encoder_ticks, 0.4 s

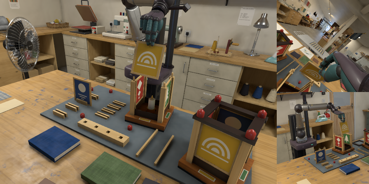R joints 18 21 77 84 -71 59 65, 542 294 356, 35 2 -94, 93 13 35, 0, tips 15 39 123, 23 52 125, 6 52 125, -10 42 56, -22 41 51. Torso joints 615. Base. Camera 1188 608 493, -79 -44 -44, -50 86 5
2247,2285,2919,3007,1239,2717,2783,0,15,39,123,23,52,125,6,52,125,-10,42,56,-22,41,51,615,0,0,2048

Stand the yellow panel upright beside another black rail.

2202,2281,2900,3021,1213,2722,2825,0,23,85,92,17,26,110,4,29,109,-10,42,56,-21,41,51,615,0,0,2048
